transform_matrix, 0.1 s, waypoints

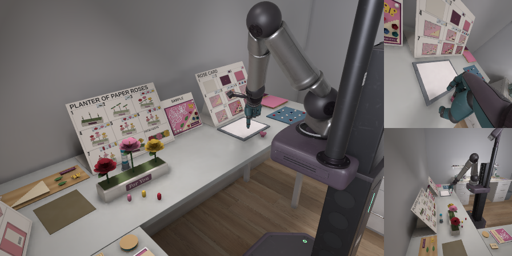R 407 -78 95, 1 -2 -100, 59 -81 2, 27, tips 15 18 124, 15 76 125, 7 43 74, -9 40 66, -21 39 59. Base. Camera -281 906 645, 67 -60 -44, -68 -74 -2
matrix: 0.809 0.588 0.010 0.407 0.588 -0.808 -0.017 -0.078 -0.001 0.019 -1.000 0.095; gripper: 0.027; thumb: 0.015 0.018 0.124; index: 0.015 0.076 0.125; middle: 0.007 0.043 0.074; ring: -0.009 0.040 0.066; little: -0.021 0.039 0.059
base: 0.000 0.000 0.000

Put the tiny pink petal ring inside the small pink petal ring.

matrix: 0.917 0.400 0.005 0.389 0.400 -0.917 -0.019 -0.135 -0.003 0.020 -1.000 0.076; middle: 0.007 0.043 0.073; ring: -0.010 0.040 0.065
base: 0.000 -0.001 0.000
